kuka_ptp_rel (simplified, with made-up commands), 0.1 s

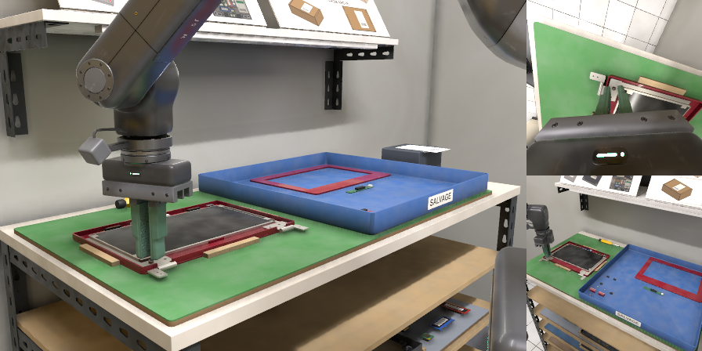R joints -8 52 83 0 45 -84, 592 10 835, 0 0 -100, 100 3 0, 13. Torso joints 462. Base. Camera 179 532 1064, 42 -89 -20, -91 -42 0

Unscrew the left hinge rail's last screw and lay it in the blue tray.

PTP_REL {A1 -0.04, A2 0.00, A3 0.07, A4 -0.01, A5 -0.10, A6 11.97}
